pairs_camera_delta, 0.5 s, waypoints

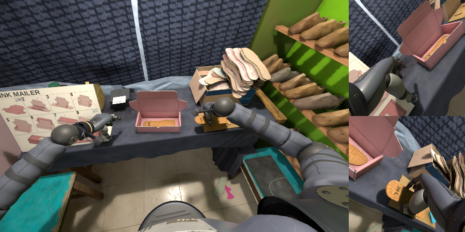R 174 14 697, 10 63 77, -12 -76 64, 33, tips 15 13 124, 15 77 125, 7 45 63, -10 42 56, -22 41 51. L -294 59 643, 9 42 90, -31 87 -38, 61, tips 15 5 124, 15 -99 126, 6 -44 75, -10 -40 66, -21 -39 59. Base. Head -10 50. Camera 1377, 0 -64 -77

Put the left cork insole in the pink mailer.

R: position x=-199 y=-9 z=-16 rotation rx=-0.5 ry=-0.3 rz=+7.3 grip=-15 thumb thumb_x=+1 thumb_y=+9 thumb_z=-1 index index_x=+1 index_y=-9 index_z=-1 middle middle_x=+0 middle_y=+0 middle_z=+0 ring ring_x=+0 ring_y=+0 ring_z=+0 little little_x=+1 little_y=-1 little_z=+1 | L: position x=+0 y=+0 z=+0 grip=-1 thumb thumb_x=+0 thumb_y=+0 thumb_z=+0 index index_x=+0 index_y=+0 index_z=+0 middle middle_x=+0 middle_y=+0 middle_z=+0 ring ring_x=+0 ring_y=+0 ring_z=+0 little little_x=+0 little_y=+0 little_z=+1 | base forward=+0 left=+0 turn_left=+0.0
